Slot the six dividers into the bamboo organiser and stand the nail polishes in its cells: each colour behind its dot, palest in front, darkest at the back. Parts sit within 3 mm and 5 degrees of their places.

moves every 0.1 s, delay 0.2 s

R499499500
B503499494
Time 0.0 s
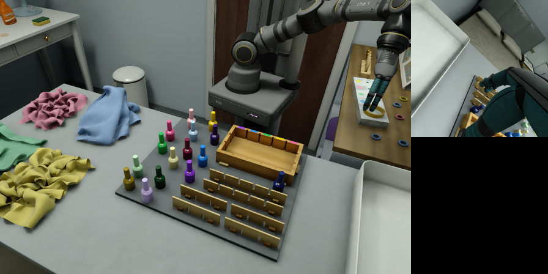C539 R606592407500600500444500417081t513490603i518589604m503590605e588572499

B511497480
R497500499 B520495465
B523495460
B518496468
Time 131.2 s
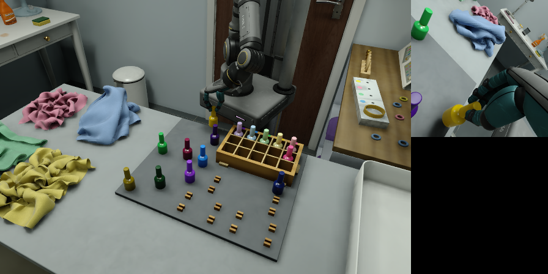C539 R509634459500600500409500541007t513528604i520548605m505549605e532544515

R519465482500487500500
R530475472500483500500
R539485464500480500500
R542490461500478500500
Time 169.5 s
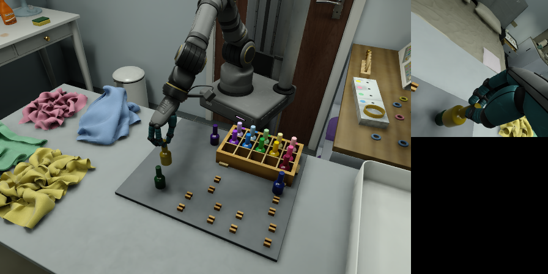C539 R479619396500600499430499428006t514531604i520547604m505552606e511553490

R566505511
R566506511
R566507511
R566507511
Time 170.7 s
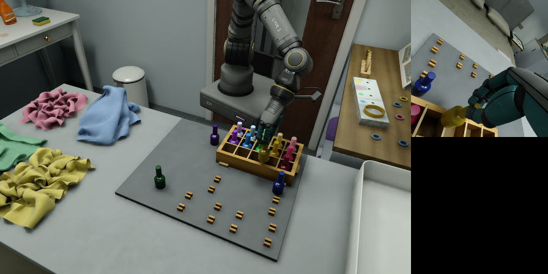C539 R547627407500600500430500428006t513531604i520547605m506552606e531548494

Rt499510497i500500499
Rt499508497i500501499m499490495
Ri500501500
hold
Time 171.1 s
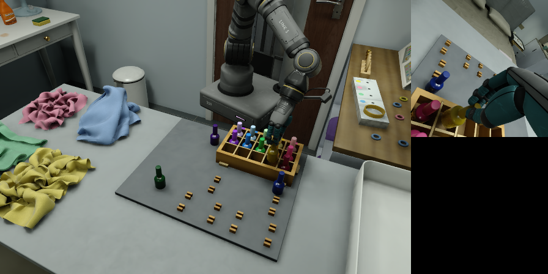C539 R552627408500600500430500428006t513530605i520547604m506552606e533549492

Rm499491496
R498499501
R497499501
Rt499509497i499497499
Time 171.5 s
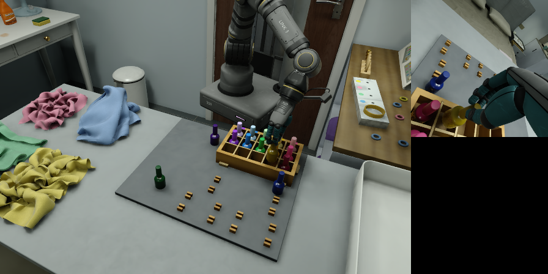C539 R551627408500600500430500428007t513530604i520548605m505551606e533549492

Rt499510497
hold
hold
R500504500498500499500
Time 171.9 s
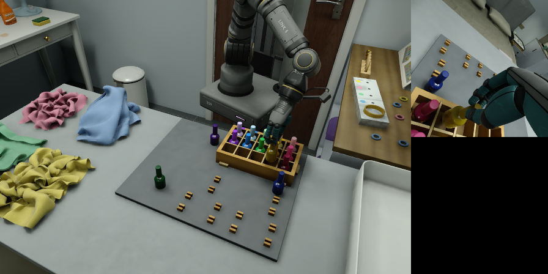C539 R551627408500600500430500428006t513530604i519547604m504551606e533549492

R500510500497500498500
R500521500
R499529500
R499528500
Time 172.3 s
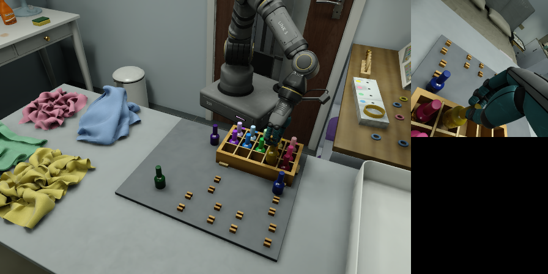C539 R551629408501600498430500428006t513530604i519547604m504551606e533549492

R499521500
R499511501
hold
Rt499511496m500490495
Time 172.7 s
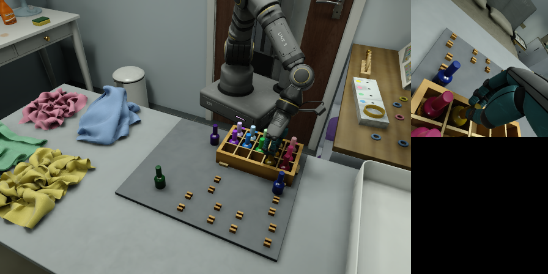C539 R551638408502600498430500428006t513530604i519547604m504551606e533551488

Rt499512496i500497499
hold
R499501500
R499500500
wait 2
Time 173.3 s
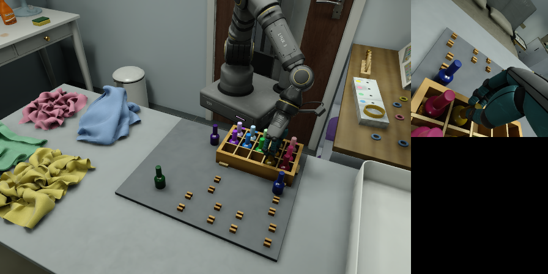C539 R551639408502600497430499428006t513530604i519546604m504551605e533551488

hold
R499502501
hold
hold
R499502500
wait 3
Rt499506498i500499500m500495498
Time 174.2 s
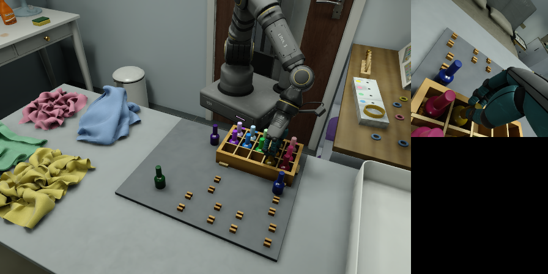C539 R551639408502600497430499428005t513530604i519546604m504551605e533551488

R499503501t500501500i500499500m500499500
Rt500499500i500501500m500501500
R499501501t500498500i500502500m500502500
R499491500t500498500i500503500m500502500
R497480500t500497500i500504500m500503500
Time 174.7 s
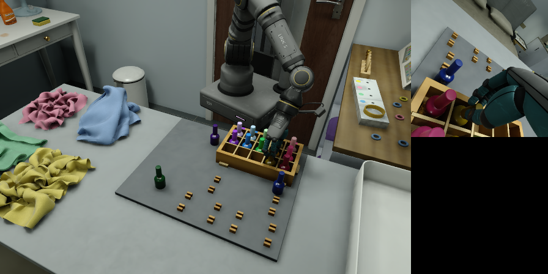C539 R551639408502600498430500428008t513528605i520546604m504552605e533551487

R490472499t500493500i500508501m500506500
R479470497i500508501m501504500
R461477493m501502500
R446486491i500503500
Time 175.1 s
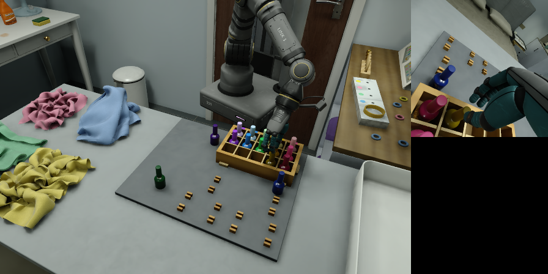C539 R550633408502600498430500428018t513524605i520552605m504557605e533550490

R435495489501501501500i500502500
R431500489
R431503488
R430505488
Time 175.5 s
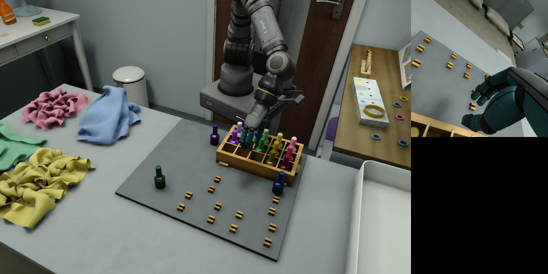C539 R532628404501600498430500429024t513521605i520557605m505558605e530548495

R431506488e477507491
R431508489
R431508489501500501500
R432509489
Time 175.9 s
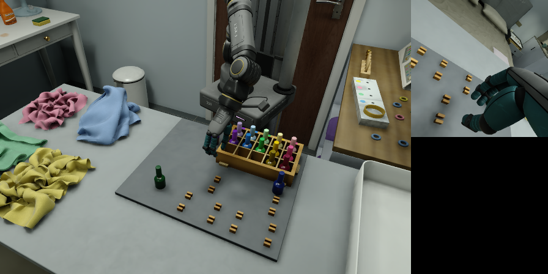C539 R508630400501600499430500429024t513521605i520557605m505558605e523549492

R433509489
R436510489
R445508491
R457507493
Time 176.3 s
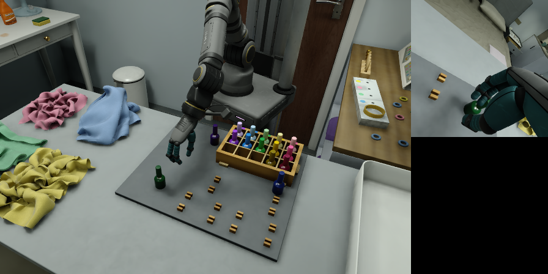C539 R484633395500600500430500429024t513521605i520557605m505558605e514554487

R473504496
hold
hold
hold
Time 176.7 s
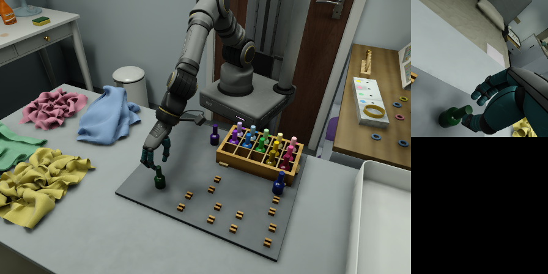C539 R470636393500600500430500429024t513521605i520557605m505558605e506559484

hold
hold
hold
R501499500
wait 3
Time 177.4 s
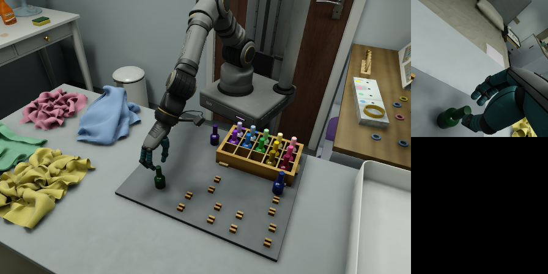C539 R470636393500600500430500429024t513521605i520557605m505558605e506560484

R499507501t500504500i500498500m500497500
R499514501t500506500i500496500m500495500
R499517501m500495500
R500514501t500505500i500496500m500495500
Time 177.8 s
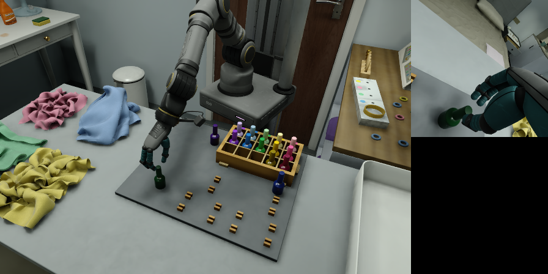C539 R470637393500600500430500429022t513522605i520557605m505556605e506560484

R500508501t500505500i500496500m500495500
Rt500505500i500496500m500495500
Rt499500500i500495500m500499500
Rt500502499i500499500m500499499
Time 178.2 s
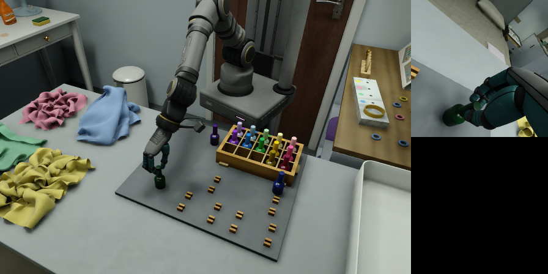C539 R470641393500600500430500429011t513528605i520552605m505551606e506561482

Rt500507497i500498499m500496498
R500499500t501513496i499497499m500494498
R501492501
R505482502t501510497i499496499
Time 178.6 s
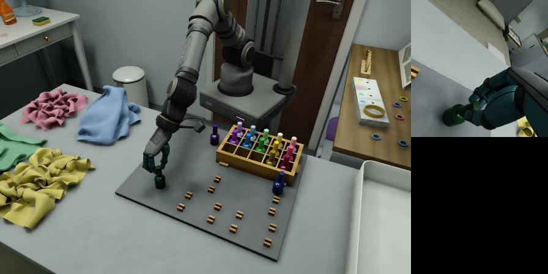C539 R470641393500600500430500429009t513529604i520551605m506550605e506561482

R520476506500501500500t500509497i499495498m499494497
R538475510500503500500
R554477514501504500500
R561480517501505500500
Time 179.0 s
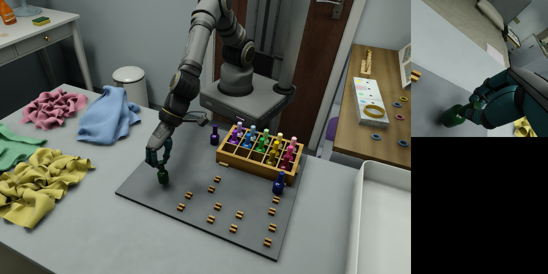C539 R474636394500600500429500429008t513529604i520551605m505550606e507559484

R564483518501505500500t501512496
R566485519500505500500t501513496i499495498m500493497
R567487518500504500500t501514495i499494498
R567488518500504499500
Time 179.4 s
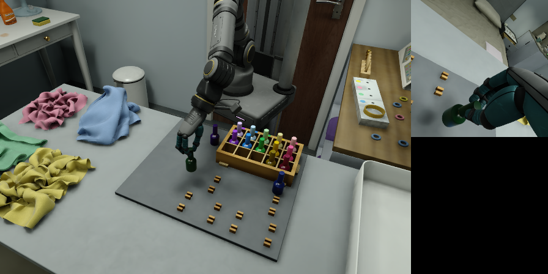C539 R495629400500600500425500433008t513529604i520550605m505550605e518551490

R567490518501505499500
R567492518501505499500
R565495518501505500500
R561499517500504500500
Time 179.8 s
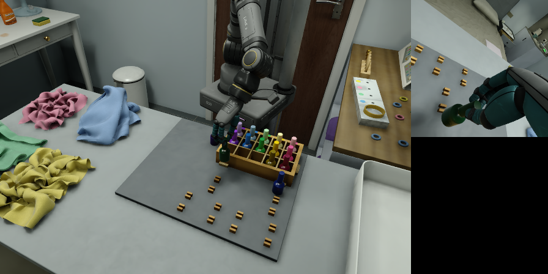C539 R519625406500600500422500437008t513530604i520551605m505550605e527547496

R547505513500503500500
R531511509t500511496i499495498m500494497e501503491
R515510505t500509498m500495498
R505505502501501499500
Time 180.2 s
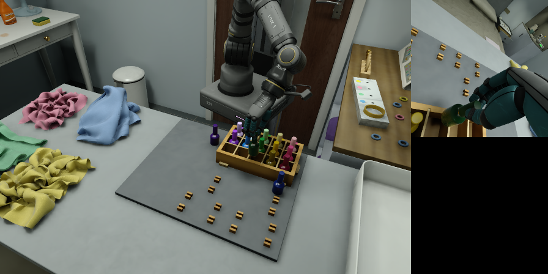C539 R539625412500600499419499441008t513530604i520551605m505550605e532547497

Ri500496499
Rt500510497
R499500500
hold
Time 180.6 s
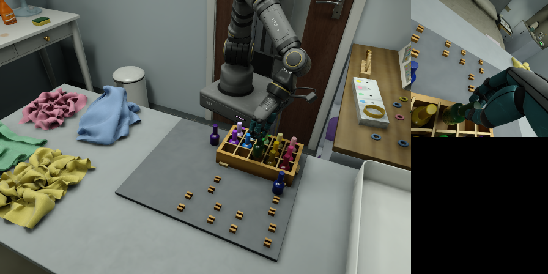C539 R541627413500600500419500442008t513529605i520550605m506550605e531547495

hold
hold
R498500500
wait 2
R498504499501500501500
R498510499502500501500
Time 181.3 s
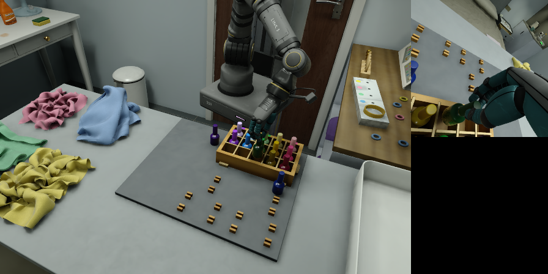C539 R541628413500600500419501442008t513530605i520551605m506550606e531548495

R498521499
R498528500
R499528501
R499521501
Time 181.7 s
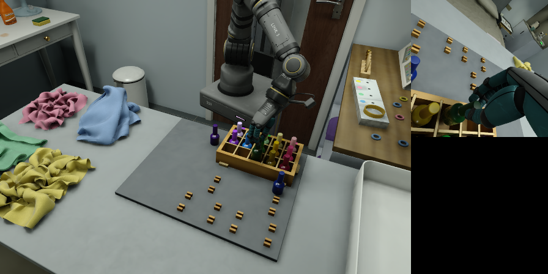C539 R541632413499600502419501442008t513530605i520551605m506550606e531549493

R499511500
R499505500
hold
hold
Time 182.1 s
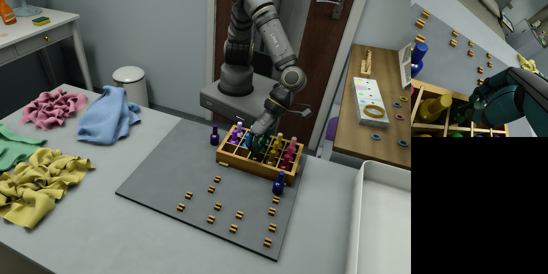C539 R541639413499600502419501442008t513530605i520550605m506550606e530550488

Rt501508497
R499501500t500503499i500499499m500498499
Rt500499500i500501500m500501500
R499500500t500499500i500502500m500502500
R499492500t500498500i500502500m500502500
R499483500t500498500i500503500m500503500
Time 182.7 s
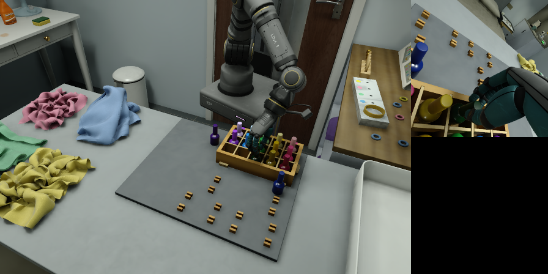C539 R541639412499600502419501442010t513528605i520551605m506550605e530551488

R500475498t500494500i500506500m500506500
R503475493t500494500
R511484479
R519496466499500499500
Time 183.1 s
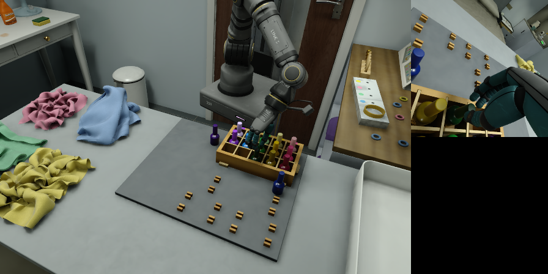C539 R541635412499600502419501442016t513526605i520554605m506554605e531549490

R525506455
R526511452
R523512458498500500500
R518511467
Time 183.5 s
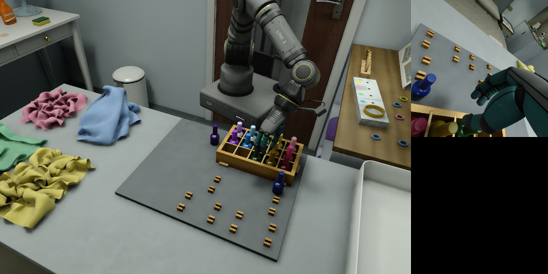C539 R547632402500600502419501442024t513521605i520558605m506558606e531554482

R511507480
hold
hold
hold
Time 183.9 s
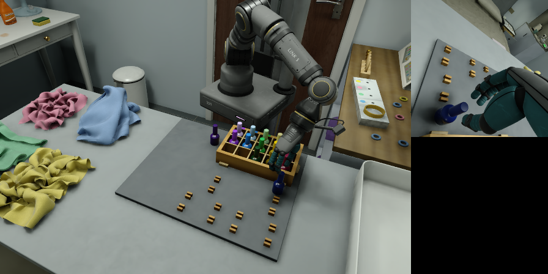C539 R554636390500600501418500442024t513521605i520558605m506558606e535563471

hold
hold
hold
R499498500
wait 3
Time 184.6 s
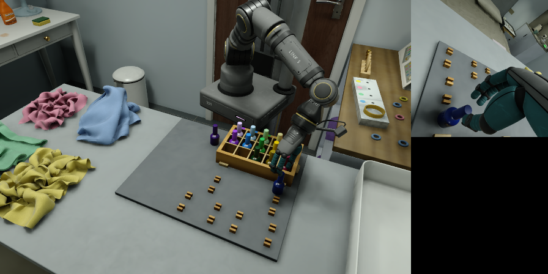C539 R554636389500600500419500442024t513521605i520558605m506558606e535564470

R499506500t500505500i500498501m500497500
R499513500t500507500i500496501m500494500
R499516500i500495500
R499514500t500506500i500493500m500494500
